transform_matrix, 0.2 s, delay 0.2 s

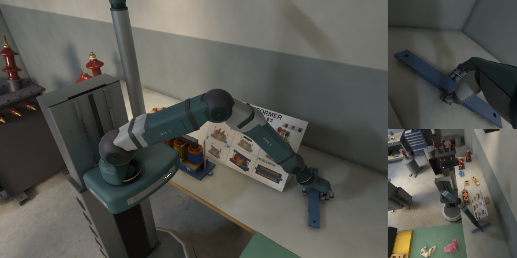R 544 516 17, -11 24 -97, 90 43 0, 47, tips 15 16 124, 21 78 125, 4 78 125. Base. Camera 676 -279 814, -58 59 -57, 73 68 -4
matrix: -0.418 0.902 -0.109 0.544 0.871 0.432 0.236 0.516 0.260 0.003 -0.966 0.017; gripper: 0.047; thumb: 0.015 0.016 0.124; index: 0.021 0.078 0.125; middle: 0.004 0.078 0.125
base: 0.000 0.000 0.000

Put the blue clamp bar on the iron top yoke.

matrix: -0.417 0.902 -0.111 0.543 0.871 0.431 0.234 0.516 0.259 0.001 -0.966 0.016; gripper: 0.035; thumb: 0.016 0.022 0.124; index: 0.022 0.071 0.125; middle: 0.004 0.073 0.126
